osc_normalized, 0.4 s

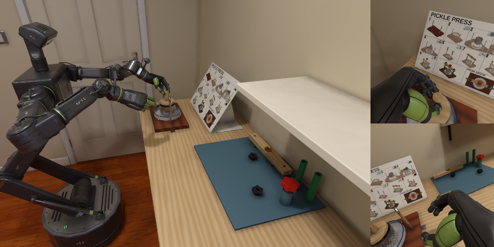R 504 -275 215, 44 63 -64, 81 -58 -1, 42, tips 15 18 124, 23 75 125, 6 76 125, -10 40 66, -22 39 59. L 625 -45 164, 40 -53 -75, -76 -65 5, 17, tips 15 -29 125, 24 -62 125, 6 -60 125, -10 -42 57, -22 -41 52. Base. Camera 455 -1219 637, 20 84 -50, 97 -24 -1

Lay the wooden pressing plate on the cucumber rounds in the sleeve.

[0.000, 0.000, 0.000, 0.000, 0.000, 0.000, 0.13, 0.000, 0.000, 0.000, 0.000, 0.000, 0.000, 0.000, 0.000, 0.000, 0.000, 0.000, 0.000, 0.000, 0.000, 0.000, -0.008, -0.004, -0.054, 0.000, 0.000, 0.000, 0.95, 0.000, 0.000, 0.000, 0.000, 0.000, 0.000, 0.000, 0.000, 0.000, 0.000, 0.000, 0.000, 0.000, 0.000, 0.000, 0.000, 0.000, 0.000]
